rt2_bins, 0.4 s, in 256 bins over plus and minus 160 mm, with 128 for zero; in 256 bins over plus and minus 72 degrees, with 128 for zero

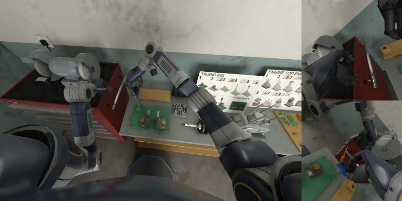R 503 144 270, 0 0 -100, -35 94 0, 26, tips 15 26 125, 24 67 126, 6 67 125, -10 40 65, -22 39 59. L 464 333 257, 21 8 -97, -94 -25 -23, 56, tips 15 -12 125, 24 -82 125, 7 -83 125, -10 -40 66, -22 -39 59. Base. Camera 106 9 729, 56 6 -82, 11 -99 0

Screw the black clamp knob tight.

0 127 128 127 128 128 99 238 130 142 123 127 122 126 128 123 125 128 128 125 129 128 125 128 128 128 128 128 128 106 128 128 128 128 128 128 128 128 128 128 128 128 128 128 128 128 128 128
